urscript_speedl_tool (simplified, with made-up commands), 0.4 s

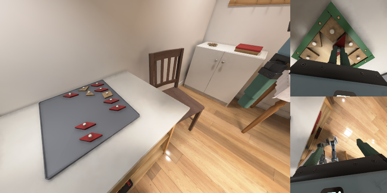R 279 146 151, 0 100 0, 100 0 -1, 110. L -744 368 75, 0 100 0, 18 0 98, 11. Base. Head 0 41. Camera 421, 0 66 75, 100 0 0

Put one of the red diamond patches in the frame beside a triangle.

right: speedl(in_tool([0.000, 0.000, 0.000, 0.00, 0.00, 0.00]), a=5)
right: rq_move(0)
left: speedl(in_tool([0.000, 0.000, 0.025, 0.00, 0.00, 0.00]), a=5)
left: rq_move(254)
set_base([0.000, 0.000, 0.000])
set_head([0.00, 0.00])
